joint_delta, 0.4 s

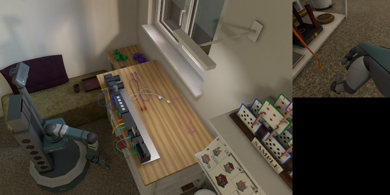R joints 26 90 108 -60 70, 462 -152 143, 59 34 -73, 23 -94 -26, 17, tips 17 24 106, 17 69 108, 7 44 74. Torso joints 216. Base. Camera 457 -1234 2351, 21 63 -75, 96 -28 4

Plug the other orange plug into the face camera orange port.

R488568422428551499t500500500i500500500m500500500 B500500500
